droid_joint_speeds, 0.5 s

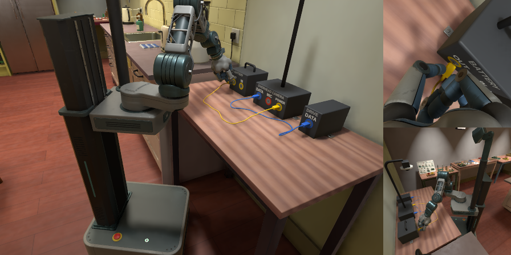R joints 19 -99 33 100 25 24 124, 438 404 63, 45 27 -85, 51 -86 0, 13, tips 0 -16 158, -23 0 94, 0 16 159, 16 0 122. Torso joints 575. Base. Camera 360 -829 482, -9 86 -51, 99 11 1

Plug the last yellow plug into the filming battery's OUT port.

[0.00, 0.00, 0.01, 0.00, 0.00, -0.01, 0.01, 1.00, 0.000, 0.000, 0.000, 0.000, 0.000, 0.000, 0.000, 0.000, 0.000, 0.000, 0.000, 0.000, 0.000, 0.000, 0.000, 0.000]
